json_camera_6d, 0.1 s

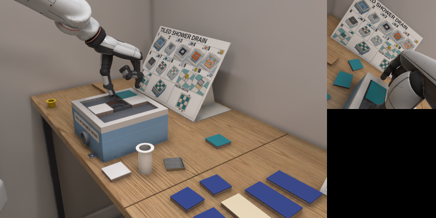R -127 -72 1024, 7 88 47, 82 -32 48, 48, tips 21 18 177, 21 113 178, 9 62 105, -14 57 93, -30 56 84. Base. Camera 492, 1 -91 -41
{"arm": {"position": [-0.127, -0.072, 1.024], "rotation": [-0.571, -0.353, 0.742, 0.818, -0.319, 0.478], "gripper": 0.048, "thumb": [0.021, 0.018, 0.177], "index": [0.021, 0.113, 0.178], "middle": [0.009, 0.062, 0.105], "ring": [-0.014, 0.057, 0.093], "little": [-0.030, 0.056, 0.084]}, "base": [0.000, 0.000, 0.000]}

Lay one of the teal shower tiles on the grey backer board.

{"arm": {"position": [-0.118, -0.100, 1.042], "rotation": [-0.474, -0.378, 0.796, 0.879, -0.261, 0.399], "gripper": 0.049, "thumb": [0.021, 0.019, 0.177], "index": [0.021, 0.114, 0.178], "middle": [0.009, 0.062, 0.105], "ring": [-0.014, 0.058, 0.093], "little": [-0.030, 0.056, 0.084]}, "base": [0.000, 0.000, 0.000]}
